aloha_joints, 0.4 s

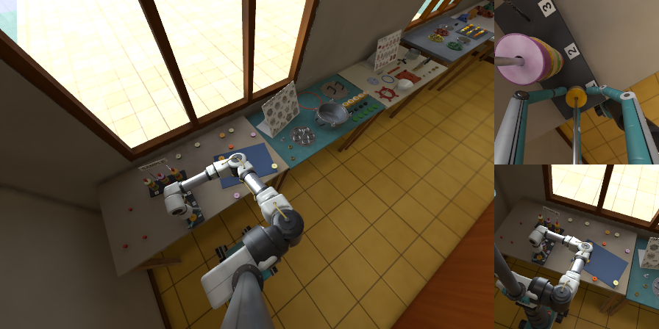R joints 72 8 -92 92 -108 86 57, 390 130 30, 0 0 -100, -88 -47 0, 46, tips 0 -30 199, 25 15 199, -25 15 199. Torso joints 445. Base. Camera 36 -39 1092, 40 -27 -88, -55 -83 0
[1.265, 0.144, -1.603, 1.603, -1.884, 1.507, 0.988, 0.26, 0.000, -0.030, 0.199, 0.025, 0.015, 0.199, -0.025, 0.015, 0.199, 0.445, 0.000, 0.000, 0.000]

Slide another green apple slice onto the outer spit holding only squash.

[1.362, 0.147, -1.523, 1.665, -1.783, 1.607, 1.022, 0.32, 0.000, -0.035, 0.199, 0.030, 0.017, 0.199, -0.030, 0.017, 0.199, 0.445, 0.000, 0.000, 0.000]
